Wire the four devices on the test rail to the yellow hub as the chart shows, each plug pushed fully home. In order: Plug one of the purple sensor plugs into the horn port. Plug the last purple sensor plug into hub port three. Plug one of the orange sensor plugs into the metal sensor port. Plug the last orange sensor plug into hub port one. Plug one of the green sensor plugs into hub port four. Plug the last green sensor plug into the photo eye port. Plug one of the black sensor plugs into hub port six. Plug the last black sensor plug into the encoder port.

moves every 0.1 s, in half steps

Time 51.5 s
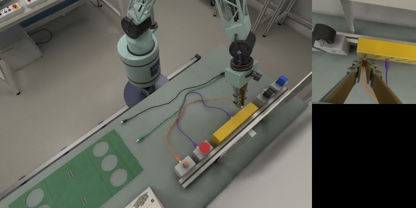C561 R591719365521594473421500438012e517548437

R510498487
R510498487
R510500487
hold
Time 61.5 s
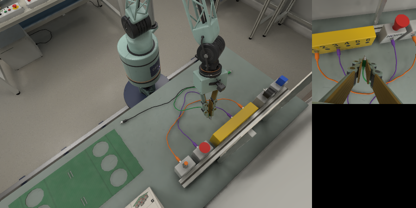C561 R550712350510594468407498464012e496540436

R578524505501464496500
R567528497501462494500
R547528492501468494500
R530524488501474496500
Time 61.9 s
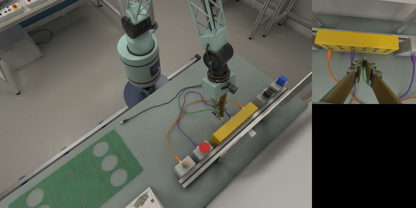C561 R563718349518594472418499442012e502544431

R513512492501484496500
hold
R500500500
R500502500500500500500
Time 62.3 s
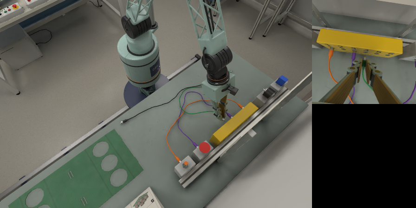C561 R564719349521594473421500439012e502545428

hold
hold
R500500498
R503500496
R503500494
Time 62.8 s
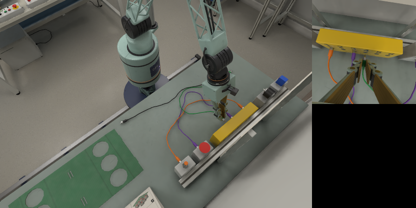C561 R564719348521594473421500438012e503546428

R505502493
R505502493
R507500493
R507498493
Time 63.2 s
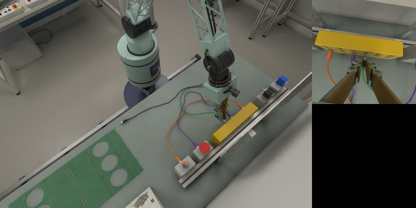C561 R565719347521594473421500438012e503546427

R507500491
R507502491
R508500489
R510500487
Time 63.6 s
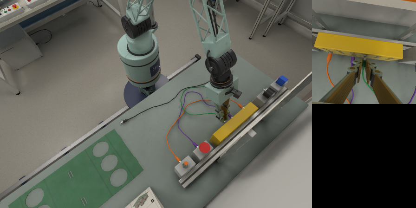C561 R566719345520594474421500438012e504547426

R510500487
R510502487
R510500487
hold
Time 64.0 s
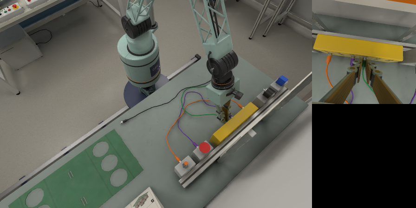C561 R567719344520594474421500438012e505548425

hold
R503500496498500498510
R502500500
R500500502
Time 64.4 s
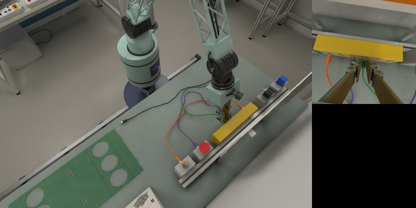C561 R567719344520594474421500438022e505548425

R497500504
hold
R498500502498500500490
hold
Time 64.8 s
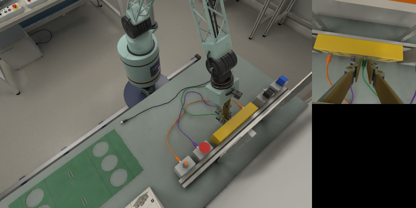C561 R567719345521594473421500438023e504547426

R500500500500500500500
hold
hold
hold
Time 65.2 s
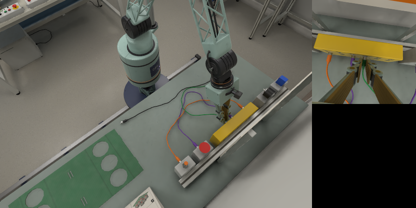C561 R567719345521594473421500438014e504547426

R500500500500500500508
hold
hold
hold
R498494502
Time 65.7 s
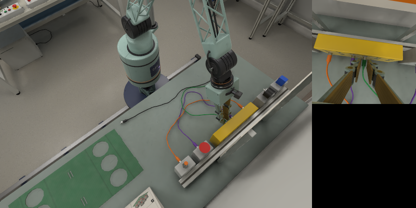C561 R567719345521594473421500438022e504547426

R495482507
R491466519500498500500
R490454531500496500500
R496454546500490500500
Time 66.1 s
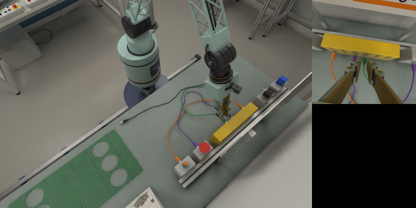C561 R565712348521594473422500437022e500543432

R508468560500480500500
R517484567502470500500
R523494570502466500500
R525496570502464500500
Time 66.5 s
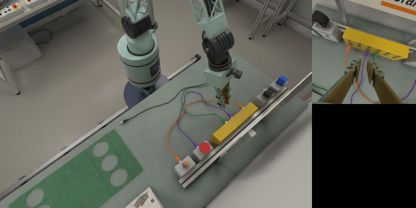C561 R568707362526594477436499423022e497539441

R527498570502464500500
R527500568504464499500
R527504568504464499500
R527504568504464499500
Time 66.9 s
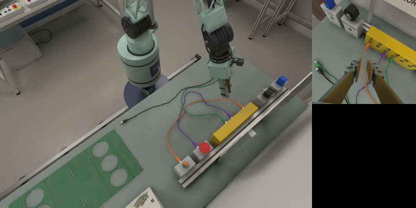C561 R573708377531594484458498409022e496537446

R529504571504464499500
R527506568504464499500
R527506570504464499500
R527506568504462499500
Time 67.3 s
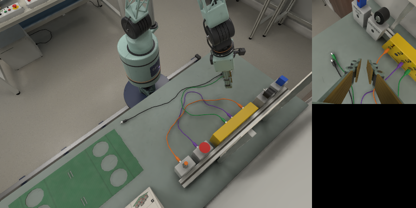C561 R579709392533594493483499401022e498537449

R529510569504462499500
R527512568504464499500
R527514568502464498500
R525516568502464498500
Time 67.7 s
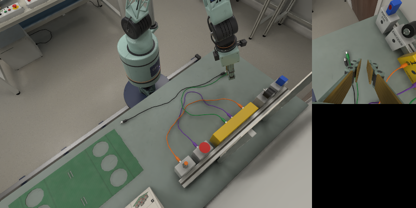C561 R585711407534594502510498401022e502537451

R525518568504464499500
R525520564504464499500
R524520560504464499500
R519518551504468501500
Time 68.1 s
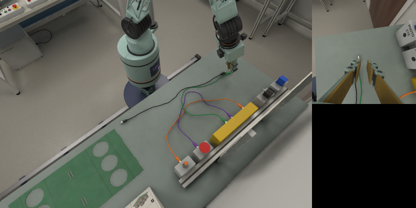C561 R590715421532594511536499407022e508539452

R513514536502474498500
R507510521502482498500
hold
R502500500
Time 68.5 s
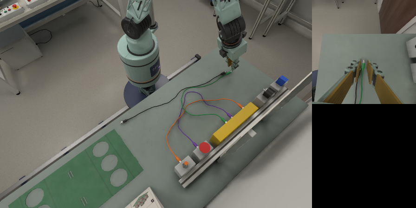C561 R592717426530594516548499412022e512541451

hold
hold
R504512503500496500500
R510526503
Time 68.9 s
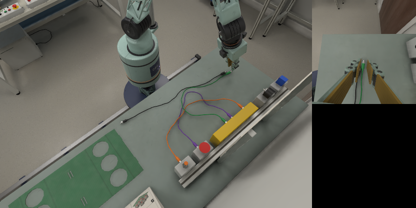C561 R593718426530594516549500413022e513541450

R510536503502498500500
R506538503
R502536500
R500532500
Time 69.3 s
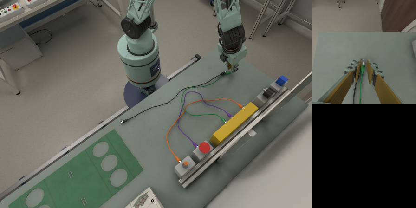C561 R594726427529594518550501413022e519545446

R498524500
R498516500
R496510499
R492506497
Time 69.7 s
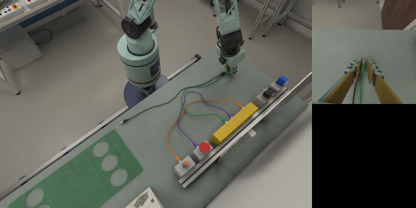C561 R594730427530594518550501413022e522547444

R489502494
R489500492
R489502492
R491504495
